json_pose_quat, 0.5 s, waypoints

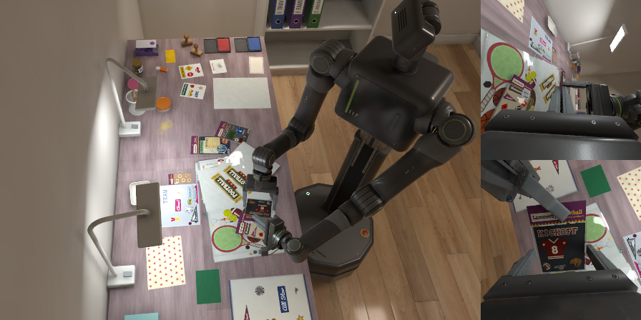R 479 -180 174, 34 28 -90, 53 -84 -6, 101. L 543 -149 196, -17 -92 -35, -35 -28 90, 2. Camera 1161 189 1596, -46 -32 -83, -63 77 5
{"right": {"position": [0.479, -0.180, 0.174], "rotation": [0.089, -0.938, -0.265, -0.207], "gripper": 0.101}, "left": {"position": [0.543, -0.149, 0.196], "rotation": [0.570, 0.798, -0.193, 0.034], "gripper": 0.002}}

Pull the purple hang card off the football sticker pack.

{"right": {"position": [0.476, -0.183, 0.174], "rotation": [0.128, -0.899, -0.249, -0.338], "gripper": 0.095}, "left": {"position": [0.542, -0.149, 0.196], "rotation": [0.572, 0.797, -0.193, 0.033], "gripper": 0.000}}
